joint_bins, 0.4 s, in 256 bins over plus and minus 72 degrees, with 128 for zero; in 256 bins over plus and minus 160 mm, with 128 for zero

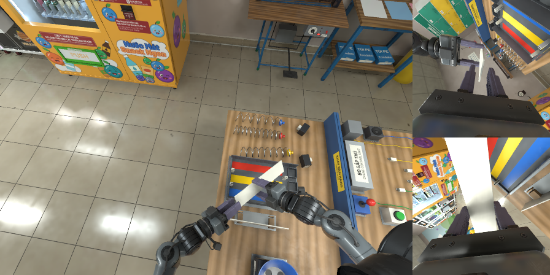R joints -52 14 13 120 -25 -18 -63, 263 -296 244, 68 21 -70, -72 3 -69, 57. L joints -8 6 -38 82 -43 3 33, 255 -176 260, 13 -98 -18, 68 22 -70, 28. Torso joints 771. Base. Camera 214 -31 1043, 39 -22 -90, -49 -87 0

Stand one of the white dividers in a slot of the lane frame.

128 128 128 128 128 128 128 126 130 124 126 123 130 128 126 77 128 128 128 128
